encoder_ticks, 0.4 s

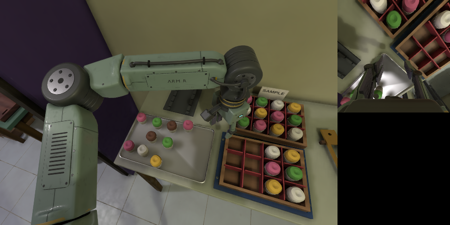R joints -31 106 86 106 -107 -89 -30, 666 -193 100, 0 0 -100, -71 -71 0, 54. Torso joints 617. Base. Camera 381 -157 584, 50 27 -82, 31 -94 -12
1695,3256,3024,3250,835,1032,1706,54,617,0,0,2048

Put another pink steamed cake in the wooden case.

1545,3238,3007,3298,847,1021,1805,54,618,0,0,2048
